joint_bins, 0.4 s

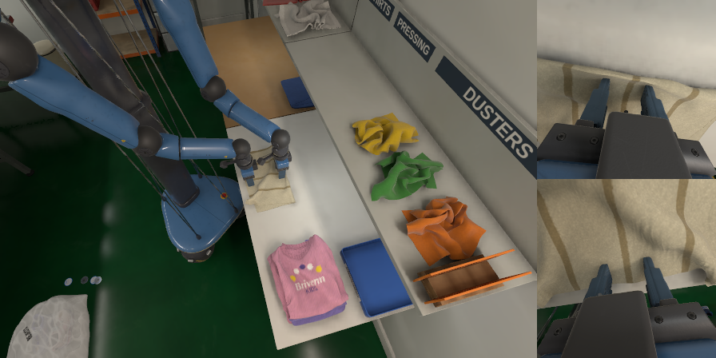R joints -48 19 55 0 -70 -3, 385 125 15, 4 4 -100, 77 -63 0, 46. L joints 3 9 69 0 -78 48, 474 235 17, 0 0 -100, 78 -63 0, 46. Torso joints 831. Base. Camera 830 -283 1002, -33 40 -86, 80 59 -3

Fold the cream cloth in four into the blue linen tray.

128 128 128 128 127 128 103 128 129 126 127 129 128 105 128 128 128 128
